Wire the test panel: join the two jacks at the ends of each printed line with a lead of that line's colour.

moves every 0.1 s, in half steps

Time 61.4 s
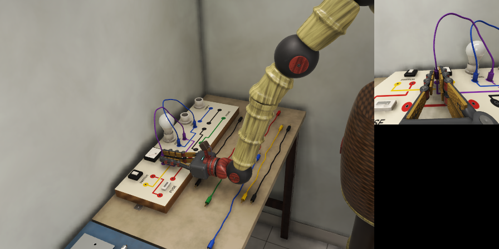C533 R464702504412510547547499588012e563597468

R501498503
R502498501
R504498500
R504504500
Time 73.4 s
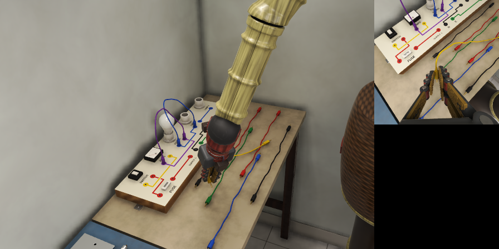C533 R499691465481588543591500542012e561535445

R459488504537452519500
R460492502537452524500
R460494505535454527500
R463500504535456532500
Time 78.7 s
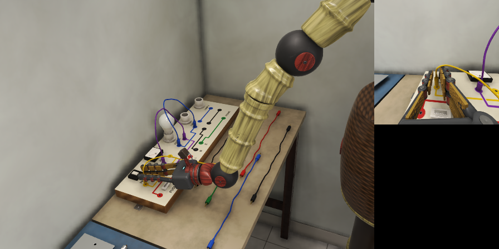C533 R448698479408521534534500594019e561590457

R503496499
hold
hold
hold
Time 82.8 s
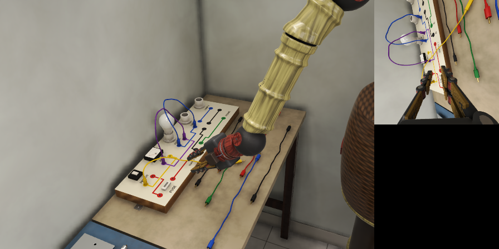C533 R492685476448567554545575451025e581549448

R541484517454572524500
R539486520456574523500
R536484521459576522500
R537488524461576523500
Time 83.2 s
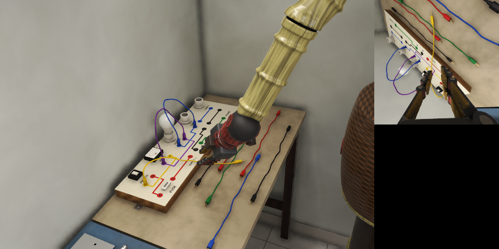C533 R499683480465576554500558418025e583543450

R536486526463578524500
R535488527465580524500
R533488531468582523500
R532490533471582522500
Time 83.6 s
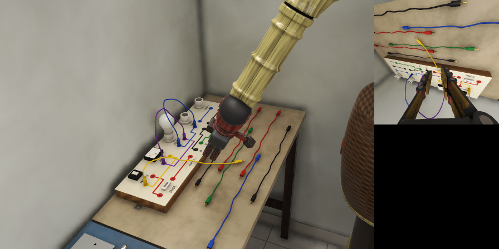C533 R506681485480585550446533422025e584539455

R531490534472584521500
R531492534475584520500
R530494536476586518500
R532496537477586519500
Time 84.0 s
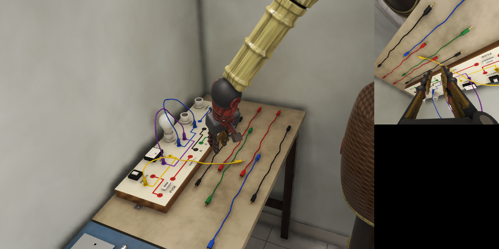C533 R511680492495591541408511464025e584537461

R531496539478586517500
R533498538479586516500
R532500537482588515500
R532504537483588513500
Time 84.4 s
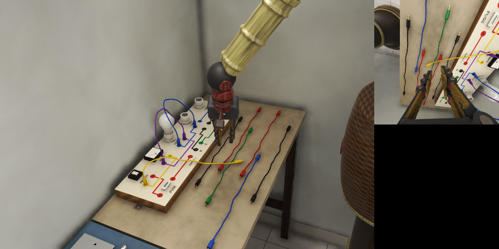C533 R517680499505596527403498524025e584536469

R532506537484588512500
R529510538485588510500
R530518536485586510500
R527536530487576506500
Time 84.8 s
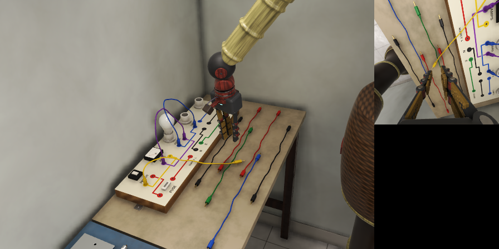C533 R523683507510599511435498576025e584537477

R522548522491564504500
R512548512496540502500
R505538503499520502500
R504520500
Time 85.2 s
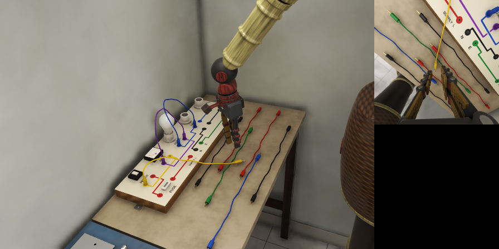C533 R525693509510599503463501593025e581544483

hold
hold
hold
hold
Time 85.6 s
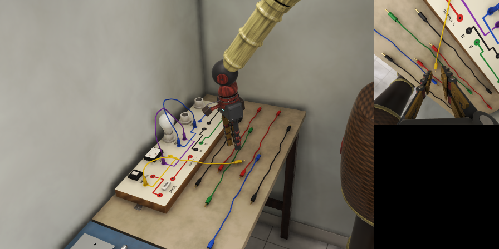C533 R525694509510599503463501593025e581544483

R504506500501508503500
R507516500501516503500
R510542499502518501500
R506562501500514500500
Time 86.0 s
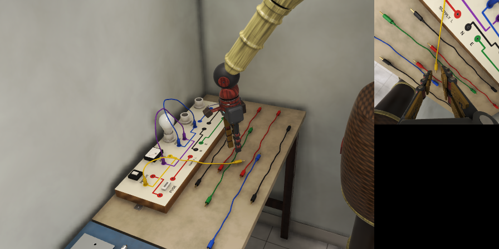C533 R526698509510599503471500596025e580547483

R504562500500510500500
R502540501
R503516499501502503500
hold
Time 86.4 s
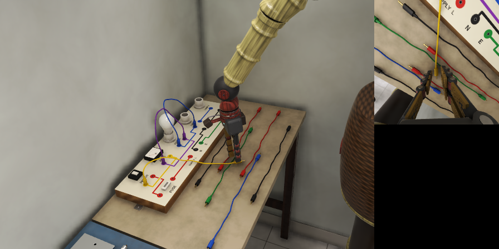C533 R526708509510599503476500597025e577554485

hold
hold
R502498501
R502500501
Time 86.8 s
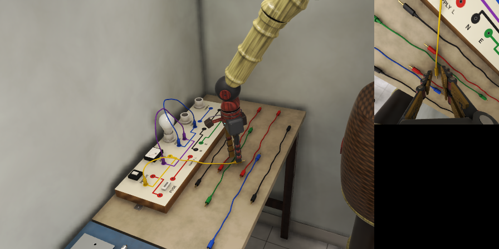C533 R526708509509600503476500597025e577554485

R504504500
R504508500499500502500
R504510500
R502508501
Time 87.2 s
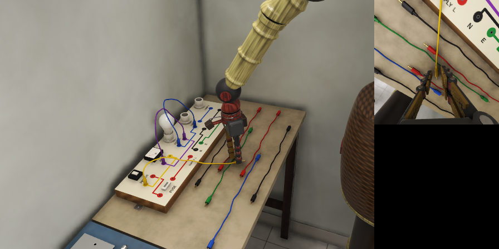C533 R527710509509600502476500597025e577555485

R502508501499498502500
R502508501
R504510500
R503508499
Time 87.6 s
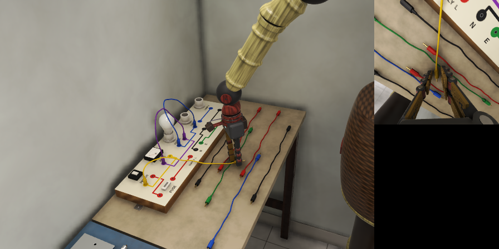C533 R527712509509600502475500597025e576556486

R502508501
R503498499
R503496499
hold
